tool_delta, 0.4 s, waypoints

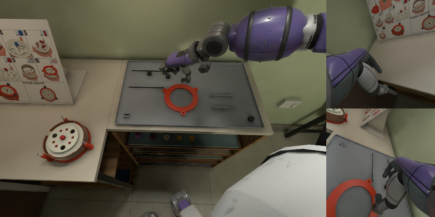R 47 458 402, 1 100 0, -91 1 42, 31, tips 16 15 107, 16 78 108, 6 44 74, -10 40 66. L -568 401 38, 0 100 0, 64 0 -77, 22, tips 15 -21 124, 15 -72 125, 6 -43 74, -10 -40 66. Base. Head -29 60. Camera 534, 0 86 51, 100 0 0

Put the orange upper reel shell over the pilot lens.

R485467499499500451501t500500500i500500500m500500499r500500500 L500500500500500500499t500500500i500501500m500500500r500500500 B500500500 E500500
